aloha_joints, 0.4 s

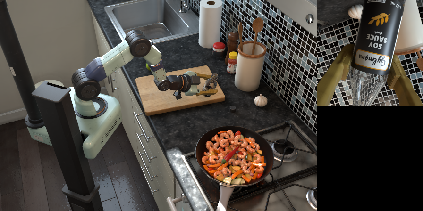R joints 44 53 112 0 -54 34, 405 -333 158, 67 -64 -38, 73 45 52, 41. Torso joints 874. Camera -687 -645 1081, 66 33 -67, 41 -91 -5
[0.767, 0.930, 1.963, 0.003, -0.937, 0.592, 0.41, 0.874]

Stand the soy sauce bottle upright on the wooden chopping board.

[0.649, 0.911, 1.998, 0.003, -0.929, 0.363, 0.31, 0.874]
